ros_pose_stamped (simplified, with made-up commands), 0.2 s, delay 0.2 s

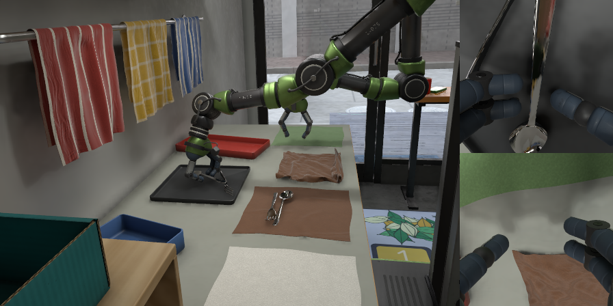R 450 -154 63, 0 0 -100, -100 8 0, 50, tips 0 -34 145, 12 33 147, -12 33 146. L 707 200 16, -10 -15 -98, 53 83 -18, 22, tips 0 20 130, 12 -19 130, -12 -19 130. Base. Camera 323 1333 515, 24 -91 -33, -97 -23 -6
right_pose: {position: {x: 0.4497, y: -0.1542, z: 0.0626}, orientation: {x: -0.678, y: 0.735, z: 0.001, w: 0.001}}
right_gripper: {position: 0.0498}
right_thumb: {thumb_x: 0.0000, thumb_y: -0.0341, thumb_z: 0.1453}
right_index: {index_x: 0.0115, index_y: 0.0328, index_z: 0.1467}
right_middle: {middle_x: -0.0115, middle_y: 0.0328, middle_z: 0.1464}
left_pose: {position: {x: 0.7068, y: 0.2002, z: 0.0160}, orientation: {x: -0.279, y: -0.956, z: 0.087, w: 0.026}}
left_gripper: {position: 0.0222}
left_thumb: {thumb_x: 0.0000, thumb_y: 0.0202, thumb_z: 0.1300}
left_index: {index_x: 0.0115, index_y: -0.0190, index_z: 0.1303}
left_middle: {middle_x: -0.0115, middle_y: -0.0192, middle_z: 0.1303}
base: {forward: 0.0000, left: 0.0000, turn_left: 0.000}

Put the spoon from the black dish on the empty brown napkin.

right_pose: {position: {x: 0.4499, y: -0.1543, z: 0.0625}, orientation: {x: -0.678, y: 0.735, z: 0.000, w: 0.002}}
right_gripper: {position: 0.0504}
right_thumb: {thumb_x: 0.0000, thumb_y: -0.0345, thumb_z: 0.1453}
right_index: {index_x: 0.0115, index_y: 0.0331, index_z: 0.1468}
right_middle: {middle_x: -0.0115, middle_y: 0.0332, middle_z: 0.1465}
left_pose: {position: {x: 0.7065, y: 0.2001, z: 0.0151}, orientation: {x: -0.279, y: -0.956, z: 0.092, w: 0.028}}
left_gripper: {position: 0.0142}
left_thumb: {thumb_x: 0.0000, thumb_y: 0.0152, thumb_z: 0.1290}
left_index: {index_x: 0.0115, index_y: -0.0145, index_z: 0.1303}
left_middle: {middle_x: -0.0115, middle_y: -0.0147, middle_z: 0.1303}
base: {forward: 0.0002, left: 0.0001, turn_left: 0.000}
